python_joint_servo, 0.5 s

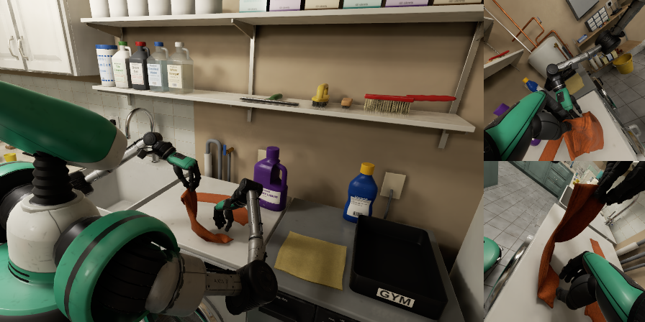R joints 57 27 -40 85 77 -85 -45, 530 -71 905, -1 0 -100, 10 100 0, 16, tips 15 32 124, 21 63 125, 4 65 125, -12 66 122, -28 68 109. L joints 64 39 -38 106 91 -76 -22, 485 46 1058, 7 -24 -97, -24 94 -25, 0, tips 15 -40 125, 22 -54 127, 5 -54 126, -13 -47 121, -28 -49 109. Torso joints 244. Base. Camera -155 -549 1510, 80 48 -37, 52 -85 3
right.servo_j([0.996, 0.475, -0.706, 1.489, 1.352, -1.484, -0.793])
right.gripper.move(0.016)
right.move_thumb(0.015, 0.032, 0.124)
right.move_index(0.021, 0.063, 0.125)
right.move_middle(0.004, 0.065, 0.125)
right.move_ring(-0.012, 0.066, 0.122)
right.move_little(-0.028, 0.068, 0.109)
left.servo_j([1.121, 0.678, -0.672, 1.854, 1.580, -1.319, -0.390])
left.gripper.move(0.000)
left.move_thumb(0.015, -0.040, 0.125)
left.move_index(0.022, -0.054, 0.127)
left.move_middle(0.005, -0.054, 0.126)
left.move_ring(-0.013, -0.047, 0.121)
left.move_little(-0.028, -0.049, 0.109)
torso.move(0.244)
base.move(0.000, 0.000, 0.000)

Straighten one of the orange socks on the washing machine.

right.servo_j([0.989, 0.456, -0.716, 1.475, 1.354, -1.474, -0.828])
right.gripper.move(0.022)
right.move_thumb(0.015, 0.029, 0.125)
right.move_index(0.021, 0.065, 0.126)
right.move_middle(0.004, 0.066, 0.125)
right.move_ring(-0.013, 0.066, 0.122)
left.servo_j([1.115, 0.688, -0.669, 1.880, 1.574, -1.313, -0.365])
left.gripper.move(0.001)
left.move_thumb(0.021, -0.087, 0.096)
left.move_index(0.018, -0.026, 0.112)
left.move_middle(0.005, -0.040, 0.119)
base.move(0.000, 0.000, 0.001)
